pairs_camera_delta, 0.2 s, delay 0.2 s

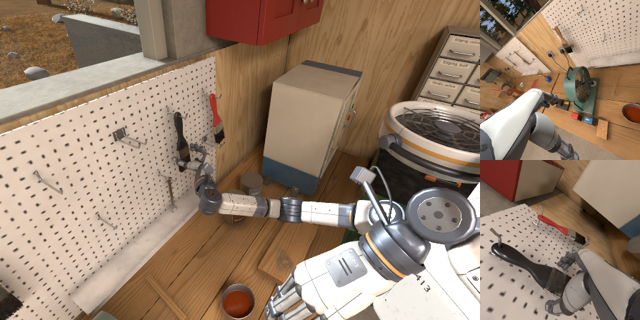R -188 -22 869, -83 -41 38, 55 -49 68, 70, tips 15 4 125, 23 89 125, 6 89 125, -10 40 64, -22 40 57. L 104 217 387, -5 79 61, 97 -10 22, 96, tips 15 12 123, 21 -106 124, 4 -106 125, -13 -107 122, -28 -104 102. Camera 1809, 5 -79 -61

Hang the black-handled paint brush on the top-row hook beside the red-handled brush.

R: position x=+2 y=+1 z=+0 grip=+1 thumb thumb_x=+0 thumb_y=+0 thumb_z=+0 index index_x=+0 index_y=+1 index_z=+0 middle middle_x=+0 middle_y=+0 middle_z=+0 ring ring_x=+0 ring_y=+1 ring_z=+2 little little_x=+1 little_y=-1 little_z=+2
